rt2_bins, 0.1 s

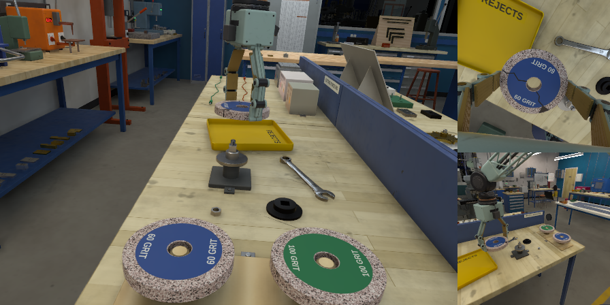R 697 -657 137, -2 1 -100, -91 -42 2, 144. Base. Camera -151 -644 358, 92 2 -38, 4 -100 6

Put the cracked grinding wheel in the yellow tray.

0 146 126 128 128 128 132 79 128 128 128
